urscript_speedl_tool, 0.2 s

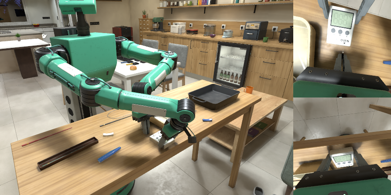R 81 528 697, -28 91 32, -75 0 -66, 71. L -11 526 775, 8 99 -11, -76 -1 -65, 6. Base. Camera 547, -1 41 91, 100 2 0

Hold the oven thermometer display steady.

speedl(in_tool([-0.006, 0.002, -0.001, 0.00, 0.00, 0.00]), a=5) # right
rq_move(117) # right
speedl(in_tool([-0.003, 0.003, -0.005, 0.00, 0.00, 0.00]), a=5) # left
rq_move(255) # left
set_base([0.000, 0.000, 0.00])
